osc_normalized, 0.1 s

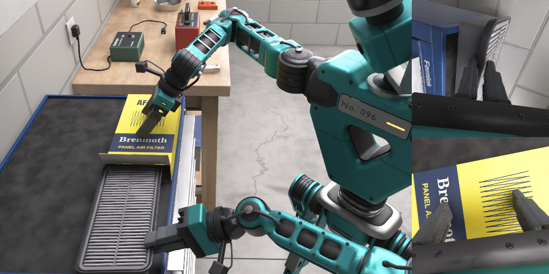R 322 -496 78, 39 -39 -83, -71 -71 0, 94. L 545 -175 58, 65 -65 -39, 28 -28 92, 14. Camera 823 258 698, -55 -57 -60, -72 69 0

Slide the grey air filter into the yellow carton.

[0.000, 0.000, 0.000, 0.000, 0.000, 0.000, -1.00, -0.039, -0.038, -0.007, -0.004, 0.005, -0.003, 1.00]
